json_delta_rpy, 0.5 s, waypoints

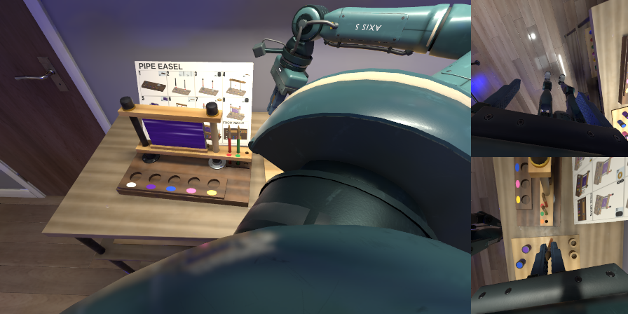R 258 -517 255, 19 17 -97, 66 -75 0, 8. L 376 180 337, 0 0 -100, 0 -100 0, 110. Base. Head -56 48. Camera 74 -65 593, 37 -55 -74, -83 -56 0

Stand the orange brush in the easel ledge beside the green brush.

{"right": {"position": {"x": 44.1, "y": 45.4, "z": -12.4}, "rotation": {"roll": 0.2, "pitch": -0.3, "yaw": 4.4}, "grip": 0.00}, "left": {"position": {"x": -0.1, "y": 0.2, "z": -0.7}}, "base": {"forward": 0.1, "left": 0.0, "turn_left": 0.0}}
